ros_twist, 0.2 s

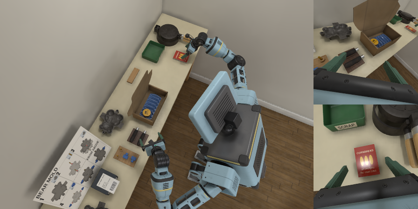R 559 -595 82, 45 3 -89, 6 -100 0, 110. L 516 174 148, 57 -58 -58, -71 -70 0, 110. Base. Camera 387 495 1399, 13 -40 -91, -92 -40 4

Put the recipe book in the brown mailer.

right_twist: {linear: {x: -0.004, y: -0.024, z: 0.000}, angular: {x: -0.02, y: 0.01, z: -0.07}}
right_gripper: {position: 0.110}
left_twist: {linear: {x: 0.000, y: 0.000, z: 0.000}, angular: {x: 0.00, y: 0.00, z: 0.00}}
left_gripper: {position: 0.110}
cmd_vel: {linear: {x: 0.000, y: 0.000}, angular: {z: 0.00}}
